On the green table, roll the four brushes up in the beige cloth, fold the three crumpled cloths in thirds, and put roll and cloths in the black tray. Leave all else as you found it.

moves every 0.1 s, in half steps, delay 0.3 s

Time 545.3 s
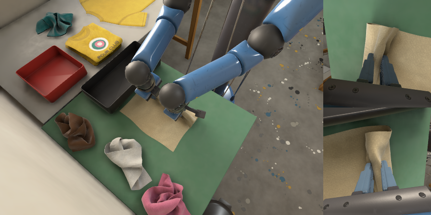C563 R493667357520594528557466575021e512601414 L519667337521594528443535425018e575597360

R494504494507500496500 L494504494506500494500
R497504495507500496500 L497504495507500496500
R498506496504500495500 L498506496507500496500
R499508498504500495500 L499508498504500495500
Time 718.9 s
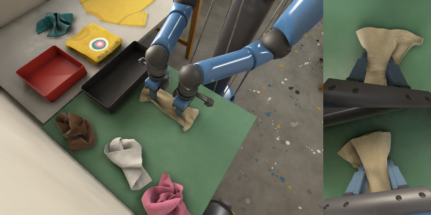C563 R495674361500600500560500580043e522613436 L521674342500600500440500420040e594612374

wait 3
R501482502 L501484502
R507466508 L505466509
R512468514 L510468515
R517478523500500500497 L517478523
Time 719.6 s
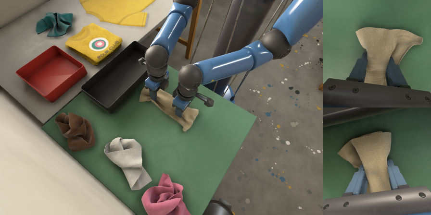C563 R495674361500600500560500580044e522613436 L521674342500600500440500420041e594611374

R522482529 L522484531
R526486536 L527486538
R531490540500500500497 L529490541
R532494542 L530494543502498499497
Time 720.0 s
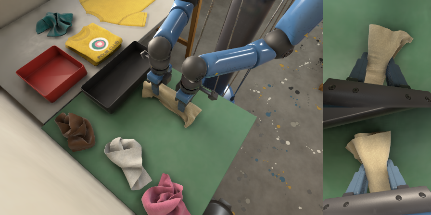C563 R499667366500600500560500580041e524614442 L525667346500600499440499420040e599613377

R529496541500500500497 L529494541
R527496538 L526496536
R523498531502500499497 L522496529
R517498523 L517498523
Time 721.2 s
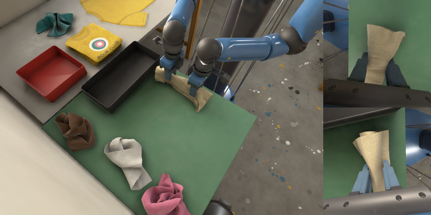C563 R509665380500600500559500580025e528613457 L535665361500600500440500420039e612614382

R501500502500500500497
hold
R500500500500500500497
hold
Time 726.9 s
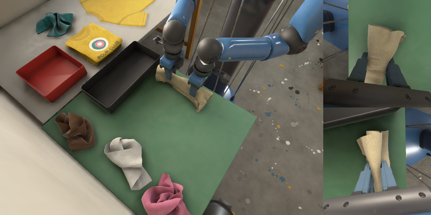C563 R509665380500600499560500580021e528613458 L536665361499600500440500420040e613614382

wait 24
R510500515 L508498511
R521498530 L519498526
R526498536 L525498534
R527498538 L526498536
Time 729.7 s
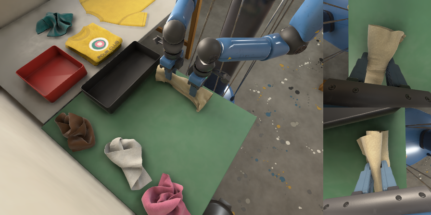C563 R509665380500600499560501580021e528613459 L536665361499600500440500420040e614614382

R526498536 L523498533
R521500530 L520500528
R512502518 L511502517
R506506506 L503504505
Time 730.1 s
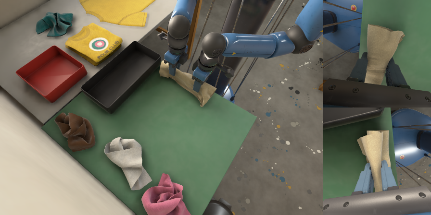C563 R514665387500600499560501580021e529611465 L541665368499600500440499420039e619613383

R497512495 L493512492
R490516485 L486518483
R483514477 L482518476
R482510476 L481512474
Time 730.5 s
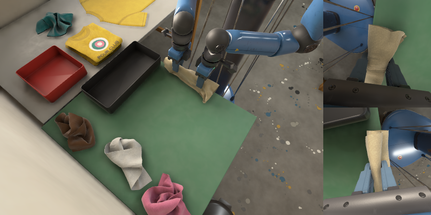C563 R517665391500600499560501580021e529610470 L544665372500600500440500420039e623613383

R490506485 L486506483
R497502495
hold
hold
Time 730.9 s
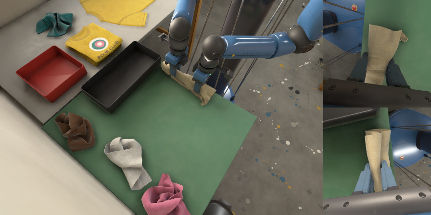C563 R513668386500600499560500580021e529612465 L540669367500600500440500420039e618613383

hold
hold
hold
hold
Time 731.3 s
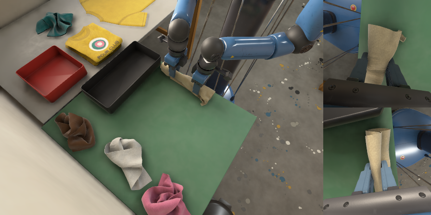C563 R513668386500600499560500580021e529612464 L540670367500600500440500420039e618613383

hold
hold
R500502500 L497498499
R499504498 L496500497
R498506496 L495504496
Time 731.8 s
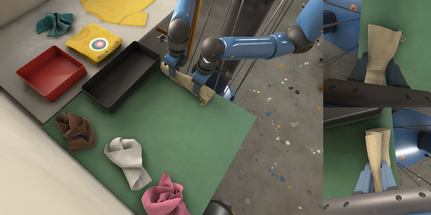C563 R513668386500600499560501580021e529612464 L540670367500600500440500420039e618613383

R496506493 L494506494
R493508492 L493506492
R493510492 L491506491
R500500500 L500498500500500500500
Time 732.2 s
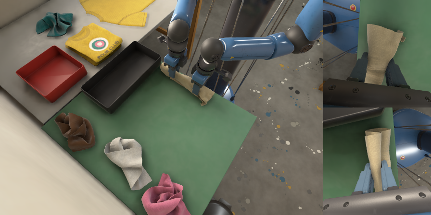C563 R513668385500600500560500580021e529612464 L540670366500600500440500420039e618613383

R503500505500500500497 L502494504
L499498503500498500500
R501502502 L498498501
hold
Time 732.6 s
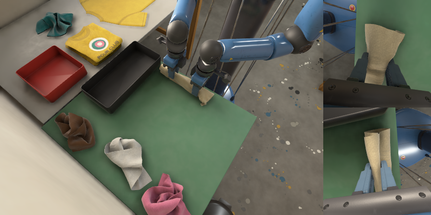C563 R512669385500600500560500580020e529612463 L539671366500600500439500420039e617614383

R500502500500500500497
hold
R500504500502498499497
hold
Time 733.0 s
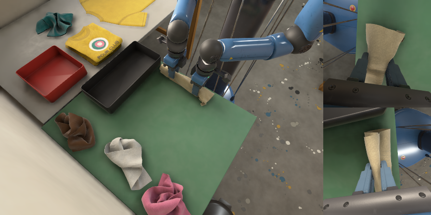C563 R512668385500600499560501580018e529612463 L539671366500600500440500420039e617614383

R500502500500500500497 L500500500501498502497
hold
hold
L500500500500500500497
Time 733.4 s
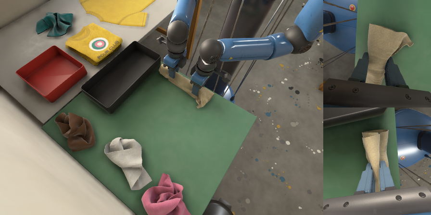C563 R513669385500600500559500581014e529612463 L539671366500600500440500420036e617614383

hold
L500500500500500500497
hold
L500498500500500500497
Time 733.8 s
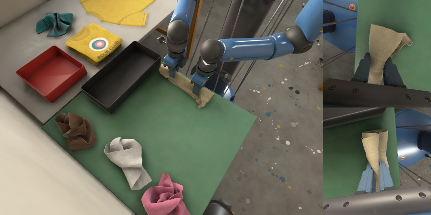C563 R513669385500600500559500580014e529612463 L539671366499600500440499420030e618613383

hold
L500500500500500500497
hold
hold
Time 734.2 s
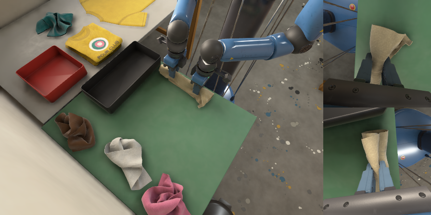C563 R513669385500600500559500580014e529612463 L539671366499600500440499420025e618613383

hold
hold
hold
hold
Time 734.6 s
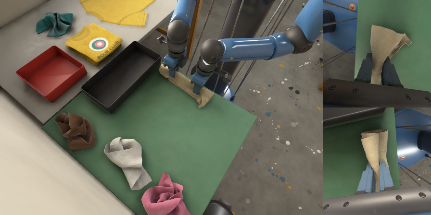C563 R513668385500600500559500580014e529612463 L539671366499600500440499420023e618613383

hold
hold
hold
hold
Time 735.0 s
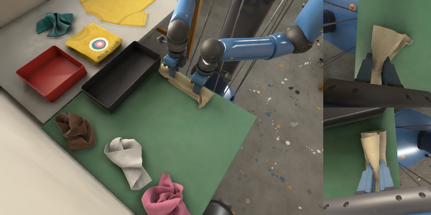C563 R513668385500600500559500580014e529612463 L539670366499600500440499420024e618613383

hold
hold
hold
hold
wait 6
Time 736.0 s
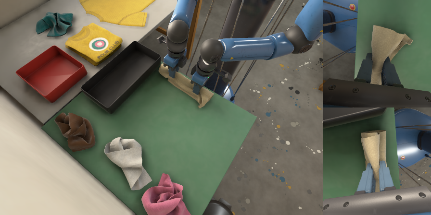C563 R513668385500600500559500580014e529612463 L539670366499600500440499420024e618613383

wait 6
R500500500 L500500500
hold
hold
hold
R500500500 L500500500
hold
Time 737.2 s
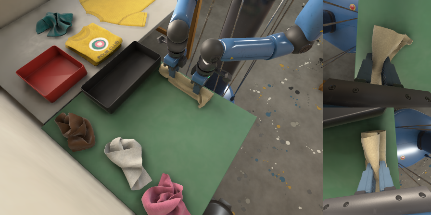C563 R513668385500600500559500580014e529612463 L539670366499600500440500420023e618614383

hold
L500500500
R500500500500500500536 L500500500500500500539
hold
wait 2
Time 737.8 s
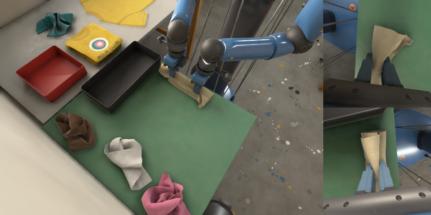C563 R513668385500600500560500580014e529612463 L539670366499600500440500420023e618613383

hold
hold
hold
hold
hold
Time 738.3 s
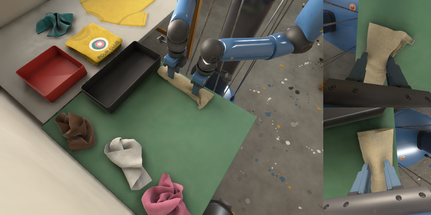C563 R513668385500600500560500580045e529612463 L539670366499600500440500420056e618614383

hold
hold
hold
L499500498
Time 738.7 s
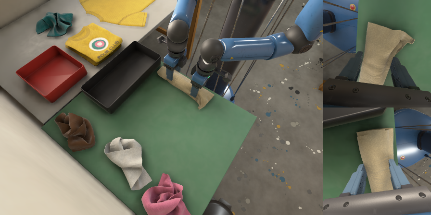C563 R513668385500600500559500580050e529612463 L539670366499600500440500420062e618613383

L499500498500498500500
hold
hold
R499474498 L499472498
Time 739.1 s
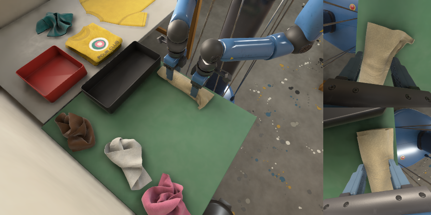C563 R513668385500600500559500580050e529612463 L539670366499600500441500419062e617614383

R496450497 L496442497
R493446499498500501500 L500438491
R483452502 L507448483498500501500
R464454506497500504500 L519456467495500503500
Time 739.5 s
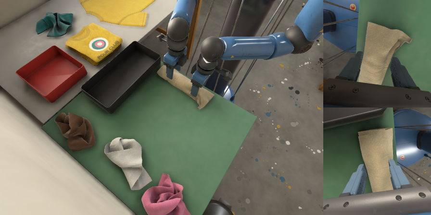C563 R512664385500600500559500580050e529612463 L539666365499600500441499419062e617614383

R447456511494500506500 L531460451493500504500
R433460516490500507500 L541464437491500505500
R425464518490500507500 L545466428489500506500
R424468519491500509500 L545472428488500507500
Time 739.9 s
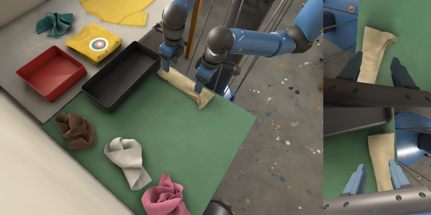C563 R507653385498600497559503580050e530612462 L541655360497600498441496419062e617614383

R425474518491498509500 L544478430488500507500
R435482515490498507500 L539484442491500505500
R451488511494500506500 L528490455493500504500
R473494505 L514496476
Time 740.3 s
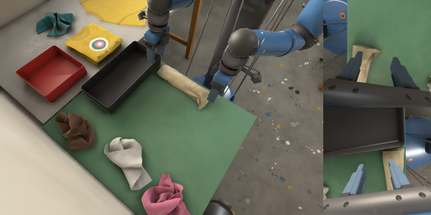C563 R491646389493599490559512580050e534612461 L551648345492599490441488420062e622613387

R492498502499500503500 L505498493497500499500
hold
hold
R498496496498506501500 L496496489499494503500
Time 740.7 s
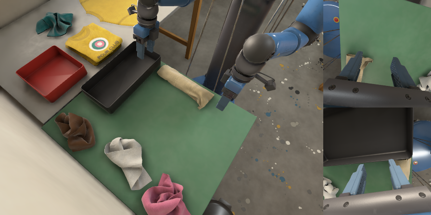C563 R482644391490599486558517580050e535612458 L556646337490599487442483421062e623613390

R495492491496510500500 L491492475500486504497
R495488487494514501500 L488488466500480504500
R493484483492516502500 L487484459500478504500
R492482481490518503500 L487482455500476504500
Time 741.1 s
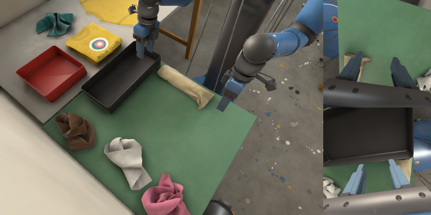C563 R482643391489598485560519578050e535612458 L556645335489598485445482419062e623613390

R493480479489520501500 L485482451501472506497
R492478477488522502500 L483482448501470506500
R492478477487524500500 L481480444499470507497
R492478477487524500500 L480480443500468509500
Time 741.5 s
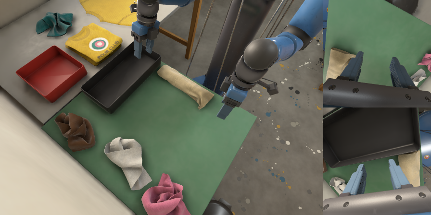C563 R480640387485597480569524568050e535612457 L553642326488598484460481410057e616614385

R491476475487524500500 L482480442500468509497
R490476473486524499500 L480480443502468508500
R490476473486524499500 L480482443502468508500
R493478474486524499500 L479484445500468509500
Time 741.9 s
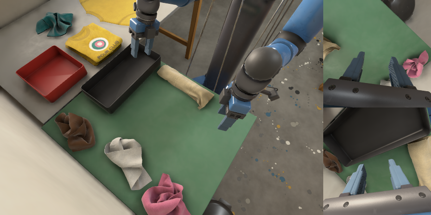C563 R478635382480595474580531552050e533613456 L549638313486597482484480403051e608613378

R493478474485524497500 L480486447500470509500
R491478475486524496500 L480486447502472508500
R492478473486524496500 L480486447502470508500
R493478470484526495500 L478488446502470508500
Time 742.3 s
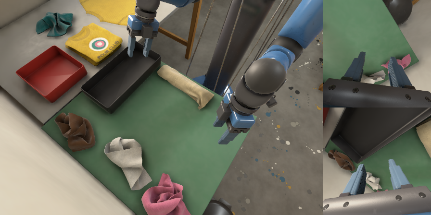C563 R476630376476592468588534532050e531613454 L544634301485597480510481402051e601612369

R491476466483528493500 L476490443502468508500
R493476465483530493500 L475488441503468510500
R492476464482530492500 L475488441503468510500
R493476465482528492500 L476490443503468510500
